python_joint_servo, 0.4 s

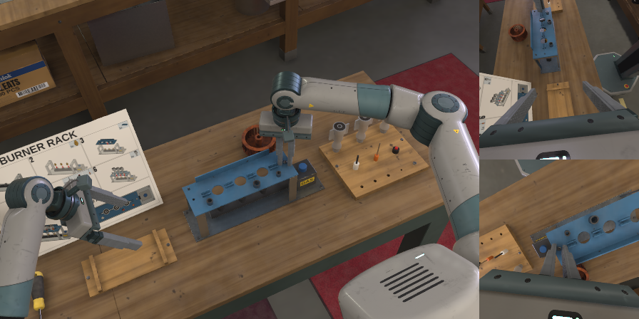R joints 89 28 -84 86 -91 95 -90, 676 -146 136, 0 0 -100, 54 84 0, 15. L joints 72 54 -54 89 107 -91 125, 633 297 196, 0 -56 -83, -100 0 0, 120. Torso joints 656. Base. Camera -32 235 1162, 58 -21 -78, -41 -91 -6
right.servo_j([1.555, 0.492, -1.473, 1.500, -1.596, 1.654, -1.568])
right.gripper.move(0.015)
left.servo_j([1.253, 0.943, -0.948, 1.555, 1.875, -1.596, 2.186])
left.gripper.move(0.120)
torso.move(0.656)
base.move(0.000, 0.000, 0.000)

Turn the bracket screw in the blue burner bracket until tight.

right.servo_j([1.557, 0.493, -1.475, 1.497, -1.592, 1.653, -2.647])
